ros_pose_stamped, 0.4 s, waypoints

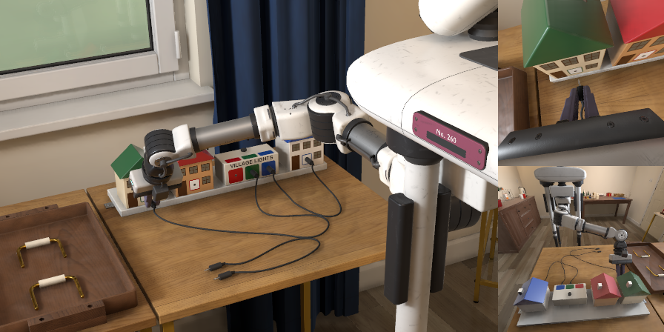R 886 313 50, 57 -3 -82, -3 -100 1, 11. Base. Camera -672 776 878, 82 -38 -42, -44 -90 -4
pose: {position: {x: 0.8863, y: 0.3129, z: 0.0499}, orientation: {x: 0.955, y: -0.015, z: 0.296, w: 0.009}}
gripper: {position: 0.0111}
base: {forward: 0.0000, left: 0.0000, turn_left: 0.000}

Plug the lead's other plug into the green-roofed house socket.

pose: {position: {x: 0.8916, y: 0.3147, z: 0.0499}, orientation: {x: 0.955, y: -0.014, z: 0.296, w: 0.009}}
gripper: {position: 0.0005}
base: {forward: -0.0001, left: 0.0000, turn_left: 0.000}
